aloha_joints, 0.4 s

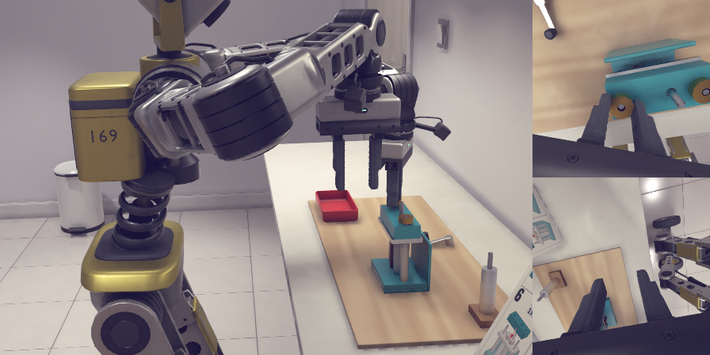R joints 121 70 -99 128 -69 100 -31, 317 -266 293, 0 0 -100, -100 0 0, 37. L joints 96 19 -101 90 96 -81 46, 449 36 160, 0 0 -100, -42 -91 0, 25. Torso joints 432. Base. Camera 140 -1178 581, 5 96 -29, 100 -6 -3
[1.670, 0.326, -1.757, 1.578, 1.668, -1.416, 0.805, 0.23, 2.115, 1.229, -1.721, 2.230, -1.206, 1.748, -0.549, 0.34, 0.432, 0.000, 0.000, 0.000]

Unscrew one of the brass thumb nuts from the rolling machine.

[1.696, 0.314, -1.793, 1.569, 1.694, -1.395, 1.768, 0.00, 2.114, 1.229, -1.722, 2.229, -1.208, 1.747, -0.550, 0.34, 0.433, 0.000, 0.000, 0.000]
